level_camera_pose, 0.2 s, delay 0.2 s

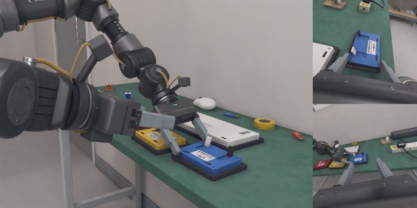R -8 149 508, 73 30 62, 65 1 -76, 63. L 86 292 758, 46 64 -62, -82 4 -57, 90. Camera 323, 0 24 97, 100 0 0
R498537377573530562565501424063 L522573439546564438418504443090

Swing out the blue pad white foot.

L522574440545562436418501443080
